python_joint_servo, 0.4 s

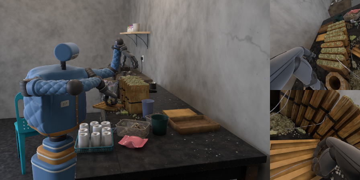R joints 107 -7 -92 107 -118 69 -107, 368 198 869, -8 2 -100, 66 75 -4, 0, tips 17 37 107, 24 53 108, 6 44 69, -13 41 62. L joints -27 83 104 116 101 -116 21, 319 490 1119, 0 0 -100, -100 0 0, 96, tips 17 13 122, 29 -106 123, 6 -107 125, -18 -107 121. Torso joints 217. Camera 1404 -1068 1360, -54 81 -22, 84 55 0
right.servo_j([1.865, -0.121, -1.605, 1.860, -2.061, 1.208, -1.866])
right.gripper.move(0.000)
right.move_thumb(0.017, 0.037, 0.107)
right.move_index(0.024, 0.053, 0.108)
right.move_middle(0.006, 0.044, 0.069)
right.move_ring(-0.013, 0.041, 0.062)
left.servo_j([-0.466, 1.441, 1.810, 2.030, 1.768, -2.016, 0.371])
left.gripper.move(0.096)
left.move_thumb(0.017, 0.013, 0.122)
left.move_index(0.029, -0.106, 0.123)
left.move_middle(0.006, -0.107, 0.125)
left.move_ring(-0.018, -0.107, 0.121)
torso.move(0.217)

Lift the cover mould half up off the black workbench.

right.gripper.move(0.006)
right.move_thumb(0.017, 0.031, 0.108)
right.move_index(0.025, 0.063, 0.109)
right.move_middle(0.006, 0.044, 0.075)
right.move_ring(-0.013, 0.041, 0.067)
